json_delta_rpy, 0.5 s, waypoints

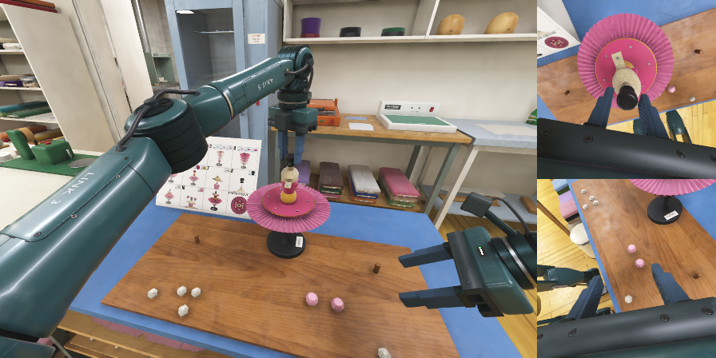R 404 -125 212, 12 69 -71, 98 -17 0, 70. L 609 127 315, -1 -1 -100, -43 -90 1, 36. Base. Camera 116 28 527, 83 26 -49, 30 -95 0

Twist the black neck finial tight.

{"right": {"position": {"x": 0.5, "y": 0.2, "z": 0.4}}, "left": {"position": {"x": 0.4, "y": -0.1, "z": -0.2}, "rotation": {"roll": 0.9, "pitch": 0.5, "yaw": 62.8}}, "base": {"forward": 0.5, "left": -0.1, "turn_left": 0.0}}
